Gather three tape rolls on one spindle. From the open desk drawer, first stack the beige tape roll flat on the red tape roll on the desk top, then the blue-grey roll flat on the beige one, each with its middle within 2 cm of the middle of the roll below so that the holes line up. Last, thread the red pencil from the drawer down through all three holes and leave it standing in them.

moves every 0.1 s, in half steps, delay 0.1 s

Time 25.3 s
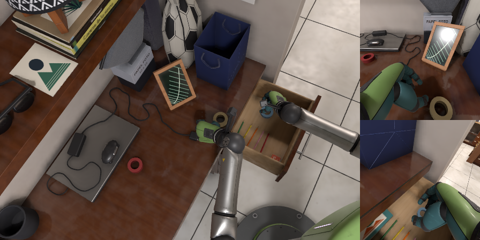C567 R556815394461592507522501598017t515525625i515570625m507543574r490541566l479539560e641762318 L498788364510582556599500483016t515475624i516431625m506457575r490460566l479461560e506761248

R543594533503524503500
R532592524504520501500
R520594514503512500500
R508584506500506500500
R503564503
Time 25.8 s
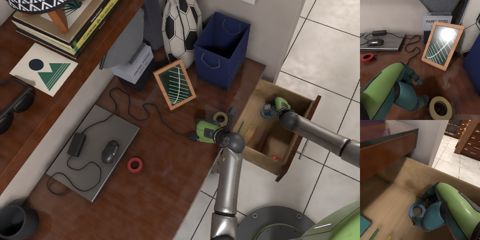C567 R566841401461591515537500593017t515525625i515570625m507543574r490541566l479539560e633763315 L498788364510582556599500483016t515475624i516431625m506457575r490460566l479461560e506761249

R500540500
hold
R500502500
hold
hold
R497516497 L514510517
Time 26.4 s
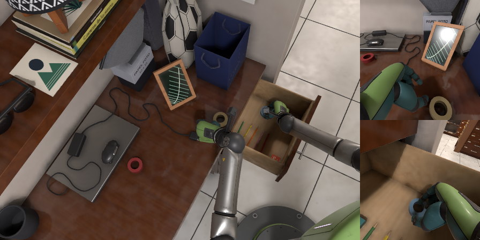C567 R566848401461591516538500592017t515525625i515570625m507543574r490541566l479539560e626763316 L498788364510582556599500483016t515475624i516431625m506457575r490460566l479461560e506761249

R497534497 L525520534
R499538499 L531530543
R500530500 L526536538
R500522500 L517540523
R501516499 L506538509e504498507
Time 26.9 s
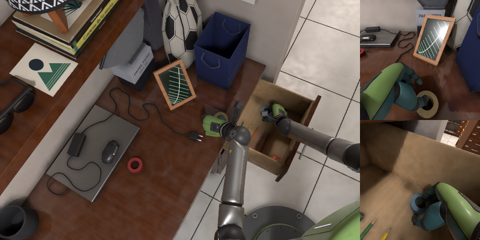C567 R565856401461591516538501592017t515525625i515570625m507543574r490541566l479539560e619761319 L505796373510582556599500483016t515475624i516431625m506457575r490460566l479461560e512761256

L500532500
L499520499
R500500500 L500510500
hold
L500500500
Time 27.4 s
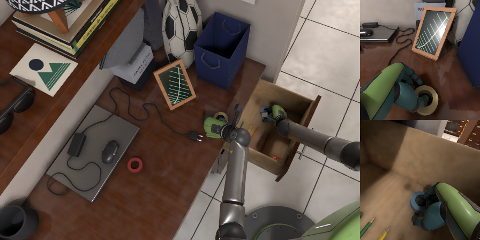C567 R565857400461591516538500592017t515525625i515570625m507543574r490541566l479539560e617760320 L505802373510582556599500483016t515475624i516431625m506457575r490460566l479461560e513761257

hold
Rt500504500i500498500 Lt500498500i500501500
Rt500506500i500496500 Lt500495500i500504500
R501502501t500506500i500496500 L500502500
Rt500505500i500496500 L500504500t499496500i499504500
R499502501t500505500i500496500 Lt500496500i500504500
